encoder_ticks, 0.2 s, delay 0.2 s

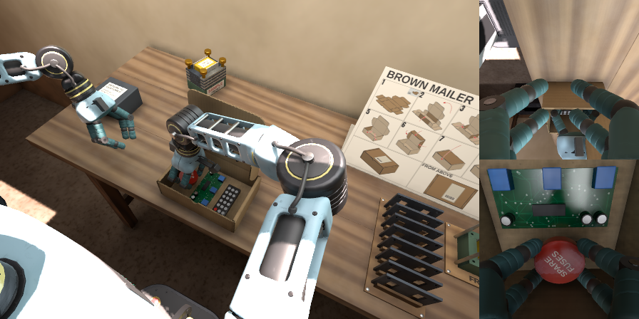R joints 99 5 -112 88 -79 64 82, 429 64 875, 0 10 -100, -100 5 0, 33, tips 19 -24 131, 19 25 131, -19 27 131, -19 -26 131. L joints 116 81 -119 118 -61 70 28, 398 239 966, -2 -50 -86, 100 -4 0, 22, tips 18 19 131, 19 -19 131, -19 -19 131, -19 19 131. Torso joints 675. Base. Camera 112 -210 1512, 55 22 -81, 43 -90 5
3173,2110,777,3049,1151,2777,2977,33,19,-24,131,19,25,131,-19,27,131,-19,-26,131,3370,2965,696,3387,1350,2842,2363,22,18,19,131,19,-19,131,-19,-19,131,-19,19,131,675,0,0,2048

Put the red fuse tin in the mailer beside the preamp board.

3156,2099,765,3037,1136,2759,2981,18,19,-9,126,21,3,124,-17,3,123,-17,-4,124,3369,2964,696,3385,1352,2842,2362,22,18,19,131,19,-19,131,-19,-19,131,-19,19,130,675,0,0,2048
